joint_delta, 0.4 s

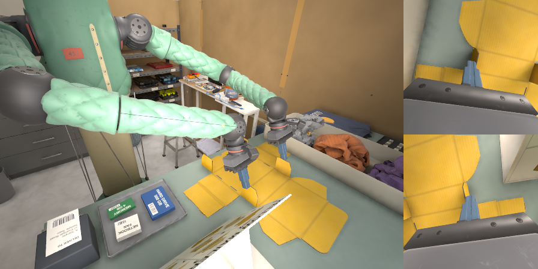R joints 82 -6 -108 73 63 -67 84, 792 313 80, 40 5 -92, 10 -100 -1, 0. L joints 24 62 -30 99 53 -70 29, 767 558 81, 40 3 -92, 10 -99 1, 0. Torso joints 761. Base. Camera 1095 -70 560, -71 47 -51, 55 83 0

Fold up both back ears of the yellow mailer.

R457491557432592537405500 L535459496447608433459501 B500500500
